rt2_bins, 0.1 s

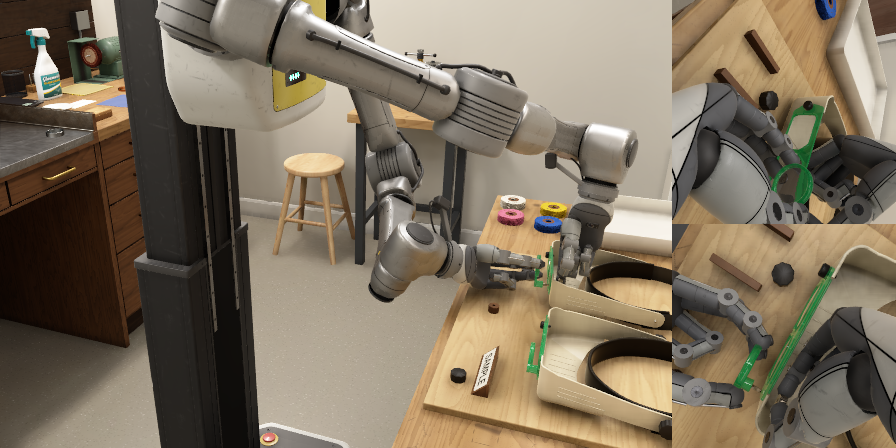R 571 53 924, -11 -79 -60, -4 61 -79, 0, tips 18 40 122, 19 63 124, 7 48 69, -11 45 62. L 524 70 932, 99 12 3, 7 -75 66, 30, tips 14 -24 134, 25 -70 135, 7 -69 135, -11 -47 60. Base. Camera 571 -1009 1466, -33 85 -40, 93 36 0

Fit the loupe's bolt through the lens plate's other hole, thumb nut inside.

0 128 127 126 128 128 128 254 128 128 128 128 128 128 128 128 128 128 128 128 128 128 128 128 128 128 220 128 128 128 128 128 128 128 128 128 128 128 128 128 128 128
